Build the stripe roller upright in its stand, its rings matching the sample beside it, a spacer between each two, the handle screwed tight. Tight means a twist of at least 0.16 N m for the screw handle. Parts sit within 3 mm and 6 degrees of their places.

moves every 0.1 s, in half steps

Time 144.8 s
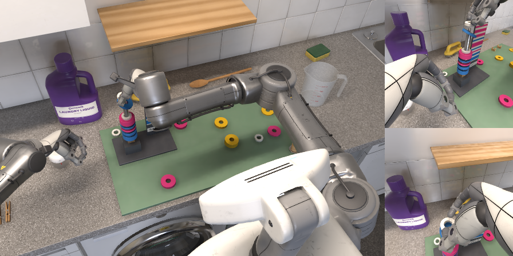C552 R453694435444582510517500598013t516530623i518570624m507549568r489546560e562671423 L427719396558582501502500400000t518457622i520444623m507453573r490456565e385667282

Rt500505499i500495498
Rt500504499i500496498m500500502r500500501
Rm500499503r500499502
R501502498r500499503
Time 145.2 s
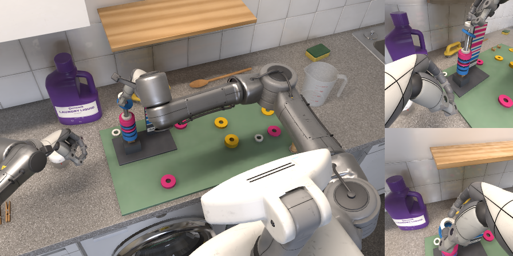C552 R453694435443582510517500599013t516530623i518570624m507548570r489546561e562672423 L427719396558582501502500400000t518457622i520444623m507453573r490456565e385667282

R503516499m500499502
R505532498
R505552498
R504562497500500500500t500503499i500497499e504536497
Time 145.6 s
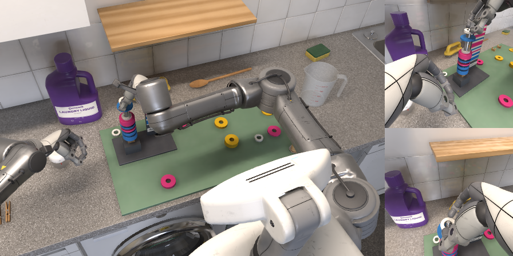C552 R453699435443582510517500599012t516530623i518570624m507547572r489545563e563676423 L427719396558582501502500400000t518457622i520444623m507453573r490456565e385667282

R503564499t500501500i500499500
R503554499t500499500i500501500
R504536497
R504512497t500498500i500502500
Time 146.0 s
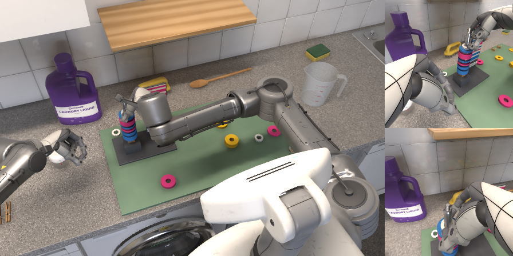C552 R453712435444582510517500599013t516530623i518571624m507547572r489545563e563683423 L427719396558582501502500400000t518457622i520444623m507453573r490456565e385667282

Rt500497500i500503500m500500502r500499502
Rt499495500i499506500m500500505r500499505
Rt499495500m500500506r500499505
Rm500500505r500499505
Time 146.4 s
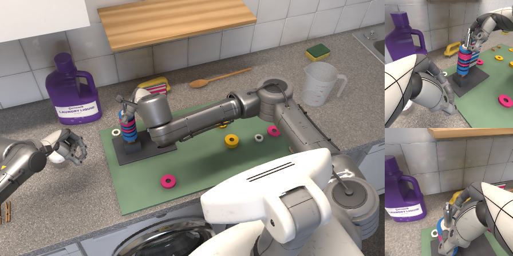C552 R453713435443582510517500599020t515525623i517576624m507547576r489544568e563683423 L427719396558582501502500400000t518457622i520444623m507453573r490456565e385667282

Rm500500503
Rm500500502
R504498500r500500501
R504496500m500500501
hold
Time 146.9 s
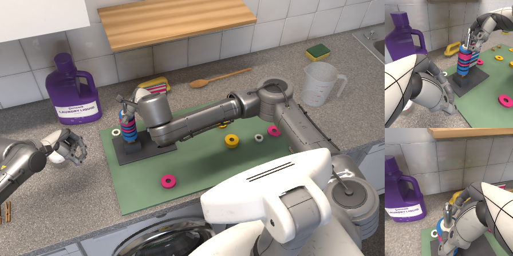C552 R453713435443582510517500599022t515523623i517577624m507547580r489543571e564683423 L427719396558582501502500400000t518457622i520444623m507453573r490456565e385667282

hold
hold
R525480490
R548468478i500501499e531484510
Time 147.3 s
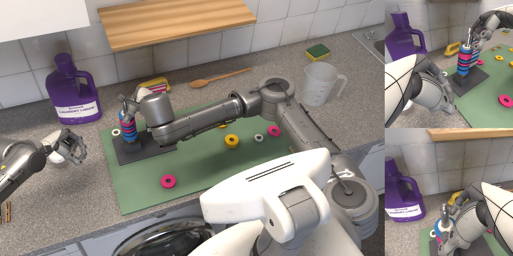C552 R456710433443582510517500598022t515523623i517577624m507547580r489543571e565682423 L427719396558582501502500400000t518457622i520444623m507453573r490456565e385667282

R568486459t499496499i499505499e541494511
R575518444t498493502i499508502
R568550439t498492504i499508505
R558572439498498499500i500505504
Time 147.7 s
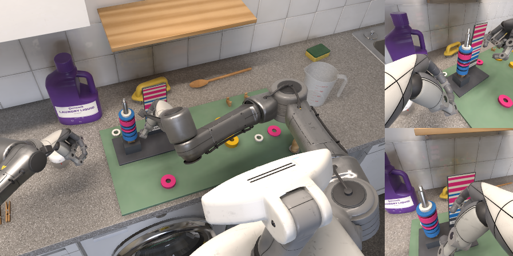C552 R470716422443581511517499599034t514516626i516586627m507547580r489543571e574686424 L427718396558582501502500400000t518457622i520444623m507453573r490456565e385667282

R551584438e525556490
R551586438e526556488
R553584439e525560485
R553586439498498499500e526564481
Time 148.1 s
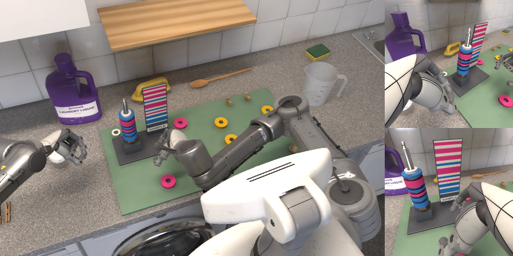C552 R480734409443582510516500599036t513515627i516587628m507547580r489543571e580698422 L427719396558582501502500400000t518457622i520444623m507453573r490456565e385667282

R547588442e525564479
R541588451500498500500e523560475
R526580468e521558474 Lt500499500
R513564486e523562471
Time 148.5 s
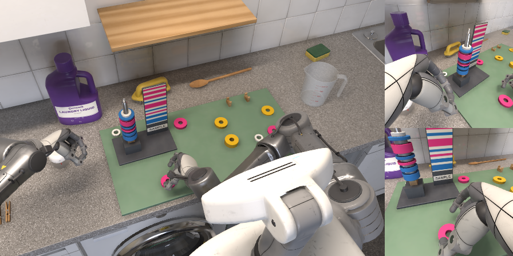C552 R487751401443582509515500599036t513515627i516587628m507547580r489543571e585712417 L427719396558582501502500400000t518457622i520444623m507453573r490456565e385667282

R506536496e515544478
Re507518490
hold
hold
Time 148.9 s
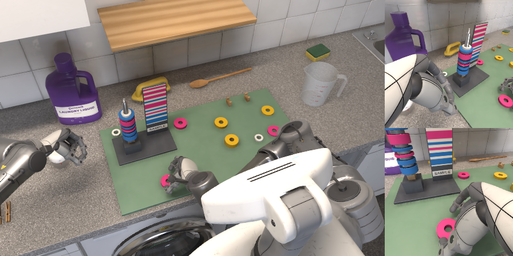C552 R487755401443582509515500599036t513515627i516587628m507547580r489543571e587717414 L427719396558582501502500400000t518457622i520444623m507453573r490456565e385667282

R501516498 Lt500498499
R500530500t501502498i500498498
R502526501t501505496i500495496
R503510499500500500500i500495496
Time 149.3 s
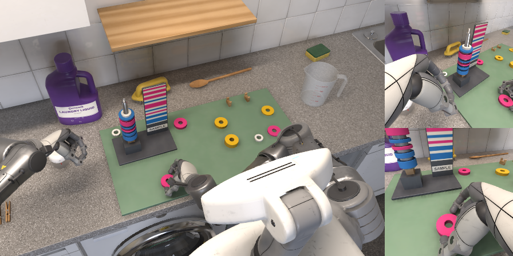C552 R487759401443582509515500599030t514518624i516583625m507547580r489543571e588720412 L427719396558582501502500400000t518457622i520444623m507453573r490456565e385667283

Ri500496498
R504502497i500496499e503510493
Rt499499503i500499500e505512494
Rt500503503i501496499m500500497r500500498
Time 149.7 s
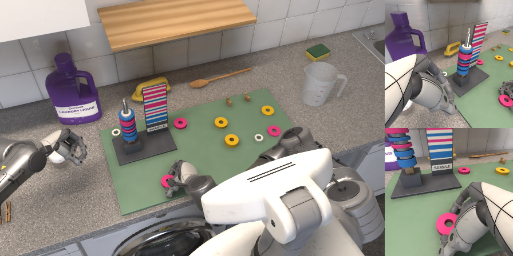C552 R487760401443582509515500599029t514518623i517581624m507547580r489543571e588721411 L427719396558582501502500400000t518457622i520444623m507453573r490456565e385667283

Rt500507502i501494499r500500497
Rt500506500m500500496r500500497
Rt501508497i501493498m500500497r500500497
Rt501508496i501493498m500500497r500500497
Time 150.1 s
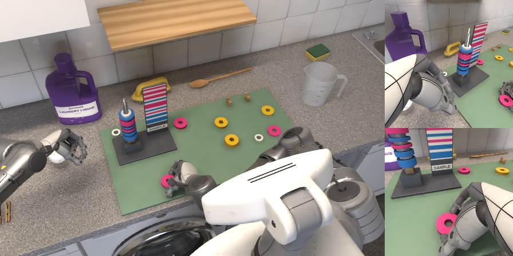C552 R487760401443582509515500599026t515520624i517579623m507547575r489543567e588722411 L427719396558582501502500400000t518457622i520444623m507453573r490456565e385667283

R502496501t501508497m500500497r500500497
R502474501t500507498m500500497r500500497
R498448504t500506499m500500497r500501497
R488428512t501508498i501491499m500500497r500501497e479462521
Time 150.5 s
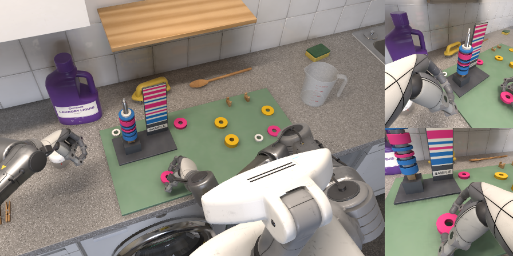C552 R487755401443582509515500599025t515521623i517579623m507547572r489544564e588720412 L427719396558582501502500400000t518457622i520444623m507453573r490456565e385667282

R477416520e470452526
R469408528t501508498m500501497r500501498e466446526
R465406532e463446522
R464406534500502500500e462444520
